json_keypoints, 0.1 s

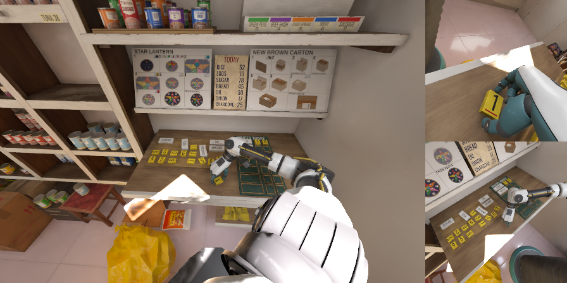R 343 -401 17, 0 2 -100, 30 95 2, 33, tips 15 14 124, 15 80 125, 7 43 74, -10 40 66, -21 39 60. Base. Head -45 40. Camera 51 -66 660, 54 -54 -65, -71 -71 0
{"arm": {"points": [342.4, -404.0, 136.6, 335.0, -426.5, 16.0, 350.9, -375.9, 17.2], "thumb": [15.1, 13.6, 124.0], "index": [14.7, 79.9, 125.4], "middle": [6.7, 43.5, 74.2], "ring": [-9.6, 40.4, 65.9], "little": [-21.4, 39.4, 59.5]}, "base": [0.0, 0.0, 0.000], "head": [-0.785, 0.699]}

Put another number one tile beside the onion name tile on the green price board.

{"arm": {"points": [342.1, -404.1, 136.8, 335.0, -425.7, 16.2, 350.4, -376.8, 17.4], "thumb": [15.1, 16.5, 124.0], "index": [14.7, 77.5, 125.4], "middle": [6.7, 43.5, 74.3], "ring": [-9.5, 40.2, 65.4], "little": [-21.2, 39.4, 59.6]}, "base": [0.1, 0.0, 0.000]}
